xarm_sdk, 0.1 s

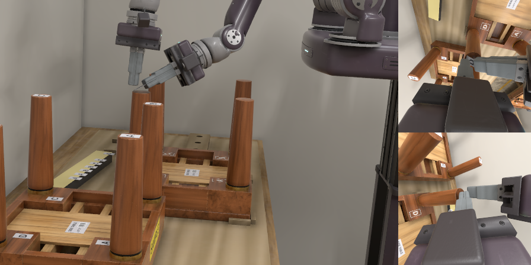R 519 266 1157, 76 47 -44, 50 0 87, 0. L 553 278 1162, 7 12 -99, -100 0 -7, 0. Base. Camera 329 1748 1391, 5 -97 -22, -100 -6 6
right.set_servo_cartesian([519.4, 265.9, 1156.8, 117.1, -13.6, 114.8])
right.set_gripper_position(0)
left.set_servo_cartesian([553.2, 277.9, 1161.6, -176.0, 7.0, -89.4])
left.set_gripper_position(0)
base.move(0.0, 0.0, 0.0)

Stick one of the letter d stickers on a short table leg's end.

right.set_servo_cartesian([519.3, 266.5, 1154.6, 117.1, -13.6, 114.8])
left.set_servo_cartesian([548.8, 282.5, 1154.3, -176.1, 6.8, -89.4])
base.move(-0.1, -0.1, 0.0)
